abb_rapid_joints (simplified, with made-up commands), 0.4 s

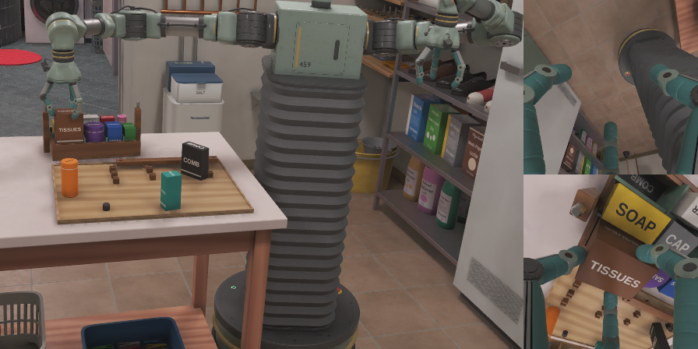R joints 109 98 -104 66 -132 115 2, 242 -752 1021, 0 2 -100, -30 95 2, 62, tips 0 -38 147, 34 19 148, -35 20 148. L joints 113 59 -80 119 -118 140 -58, 368 286 1214, 0 0 -100, 34 -94 0, 92, tips 0 53 146, 47 -27 147, -46 -27 147. Torso joints 434. Base. Camera 2235 -373 1648, -92 10 -37, 7 99 8
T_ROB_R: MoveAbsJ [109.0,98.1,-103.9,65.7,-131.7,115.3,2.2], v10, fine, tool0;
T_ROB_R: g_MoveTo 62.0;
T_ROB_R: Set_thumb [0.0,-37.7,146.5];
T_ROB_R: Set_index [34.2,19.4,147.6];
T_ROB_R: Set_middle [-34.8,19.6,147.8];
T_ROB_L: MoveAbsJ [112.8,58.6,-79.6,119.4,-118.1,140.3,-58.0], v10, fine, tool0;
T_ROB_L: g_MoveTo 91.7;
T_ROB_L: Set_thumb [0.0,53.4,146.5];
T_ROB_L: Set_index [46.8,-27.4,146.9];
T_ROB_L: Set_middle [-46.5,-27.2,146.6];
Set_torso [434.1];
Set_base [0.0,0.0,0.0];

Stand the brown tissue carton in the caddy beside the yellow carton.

T_ROB_R: MoveAbsJ [108.3,98.0,-110.9,65.2,-123.3,105.3,7.1], v100, fine, tool0;
T_ROB_R: g_MoveTo 47.0;
T_ROB_R: Set_thumb [0.0,-34.5,145.9];
T_ROB_R: Set_index [29.2,17.3,146.9];
T_ROB_R: Set_middle [-30.1,17.6,147.0];
T_ROB_L: g_MoveTo 91.6;
T_ROB_L: Set_thumb [0.0,52.9,146.4];
T_ROB_L: Set_index [46.5,-27.2,146.9];
T_ROB_L: Set_middle [-46.6,-26.7,146.6];
